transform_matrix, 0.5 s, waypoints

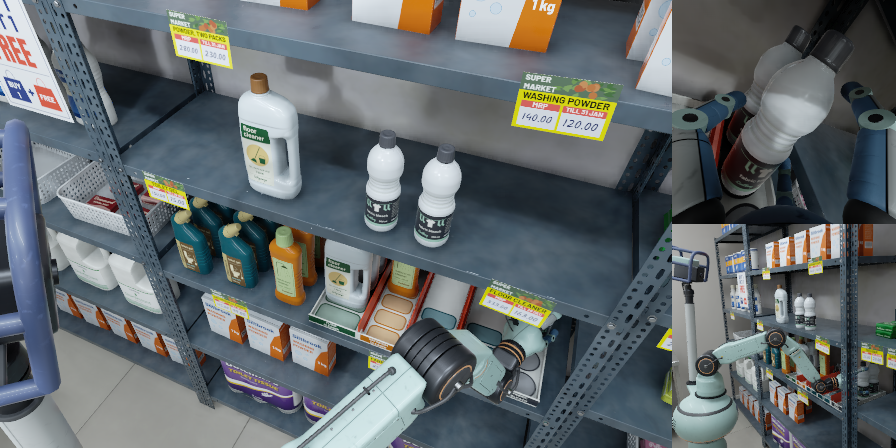R 718 -369 127, 94 -33 2, -33 -94 3, 123, tips 0 -55 147, 66 39 148, -66 39 147. Base. Camera -122 -197 1071, 66 29 -69, 40 -91 0
matrix: -0.011 -0.333 0.943 0.718 0.037 -0.943 -0.332 -0.369 0.999 0.031 0.023 0.127; gripper: 0.123; thumb: 0.000 -0.055 0.147; index: 0.066 0.039 0.148; middle: -0.066 0.039 0.147
base: 0.000 0.000 0.000

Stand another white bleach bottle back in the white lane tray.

gripper: 0.127; thumb: 0.000 -0.053 0.147; index: 0.069 0.041 0.147; middle: -0.069 0.040 0.147
